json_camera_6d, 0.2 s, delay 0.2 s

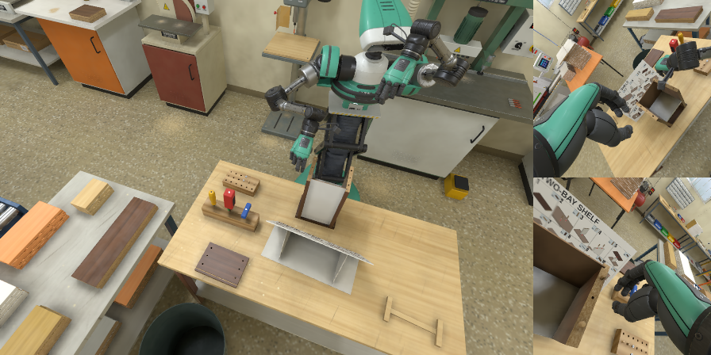R 147 -47 1137, -7 63 77, -39 70 -61, 16, tips 15 32 125, 24 64 127, 6 62 125, -10 41 66, -22 39 59. L 405 -277 933, 3 60 80, 67 -61 43, 22, tips 15 -28 124, 24 -66 126, 7 -65 125, -10 -40 66, -21 -39 59. Base. Camera 1209, 3 -60 -80
{"right": {"position": [0.147, -0.047, 1.137], "rotation": [0.919, 0.340, -0.198, -0.388, 0.695, -0.605], "gripper": 0.016, "thumb": [0.015, 0.032, 0.125], "index": [0.024, 0.064, 0.127], "middle": [0.006, 0.062, 0.125], "ring": [-0.010, 0.041, 0.066], "little": [-0.022, 0.039, 0.059]}, "left": {"position": [0.405, -0.277, 0.933], "rotation": [-0.746, -0.519, 0.418, 0.665, -0.609, 0.431], "gripper": 0.022, "thumb": [0.015, -0.028, 0.124], "index": [0.024, -0.066, 0.126], "middle": [0.007, -0.065, 0.125], "ring": [-0.010, -0.040, 0.066], "little": [-0.021, -0.039, 0.059]}, "base": [0.000, 0.000, 0.000]}

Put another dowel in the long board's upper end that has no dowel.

{"right": {"position": [0.076, -0.041, 1.209], "rotation": [0.839, 0.456, -0.296, -0.540, 0.641, -0.545], "gripper": 0.015, "thumb": [0.015, 0.032, 0.125], "index": [0.024, 0.062, 0.126], "middle": [0.006, 0.062, 0.125], "ring": [-0.010, 0.041, 0.066], "little": [-0.021, 0.039, 0.059]}, "left": {"position": [0.405, -0.278, 0.933], "rotation": [-0.746, -0.517, 0.419, 0.665, -0.609, 0.433], "gripper": 0.022, "thumb": [0.015, -0.028, 0.124], "index": [0.024, -0.066, 0.126], "middle": [0.007, -0.065, 0.125], "ring": [-0.010, -0.040, 0.066], "little": [-0.022, -0.039, 0.059]}, "base": [0.000, 0.000, 0.000]}
